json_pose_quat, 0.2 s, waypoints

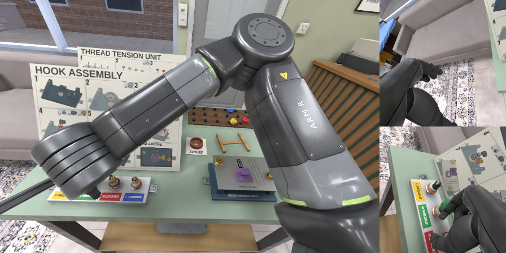R 398 61 68, 0 1 -100, 94 34 0, 17, tips 15 23 124, 15 65 124, 6 44 63, -10 42 56, -22 41 51. L 417 369 313, 0 0 -100, -100 0 0, 96, tips 15 12 123, 21 -106 124, 4 -106 125, -13 -107 122, -28 -104 102. Base. Head -29 32. Camera 152 -44 415, 65 -41 -64, -48 -88 8
{"right": {"position": [0.398, 0.061, 0.068], "rotation": [0.001, -0.573, -0.819, -0.003], "gripper": 0.017, "thumb": [0.015, 0.023, 0.124], "index": [0.015, 0.065, 0.124], "middle": [0.006, 0.044, 0.063], "ring": [-0.010, 0.042, 0.056], "little": [-0.022, 0.041, 0.051]}, "left": {"position": [0.417, 0.369, 0.313], "rotation": [0.000, -0.707, 0.707, 0.001], "gripper": 0.096, "thumb": [0.015, 0.012, 0.123], "index": [0.021, -0.106, 0.124], "middle": [0.004, -0.106, 0.125], "ring": [-0.013, -0.107, 0.122], "little": [-0.028, -0.104, 0.102]}, "base": [0.000, 0.000, 0.000], "head": [-0.505, 0.560]}

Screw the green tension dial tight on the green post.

{"right": {"position": [0.408, 0.076, 0.065], "rotation": [-0.002, -0.570, -0.822, -0.001], "gripper": 0.019, "index": [0.015, 0.067, 0.124], "middle": [0.006, 0.044, 0.064], "ring": [-0.010, 0.041, 0.056], "little": [-0.021, 0.040, 0.052]}, "left": {"position": [0.418, 0.372, 0.312], "rotation": [0.000, -0.708, 0.707, 0.001]}, "base": [0.000, 0.000, 0.001], "head": [-0.491, 0.562]}
